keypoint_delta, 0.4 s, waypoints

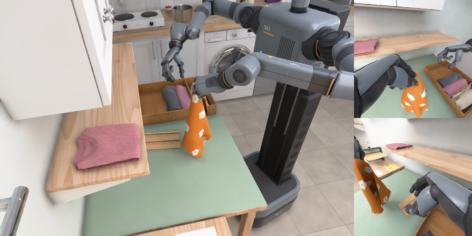R -28 582 991, 32 83 -47, -82 -1 -57, 35, tips 17 21 124, 26 73 125, 6 73 125, -13 40 67. L 73 521 784, -4 79 61, 100 -1 7, 0, tips 16 -42 124, 24 -54 126, 6 -50 124, -14 -43 56. Base. Camera 1699, -3 64 77, 100 5 0

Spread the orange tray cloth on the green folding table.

R492530516517481482509482478t500500500i500500500m500500500r500500500 L505484499497505492498505491t503483494i499510497m500506497r500500500 B500500500
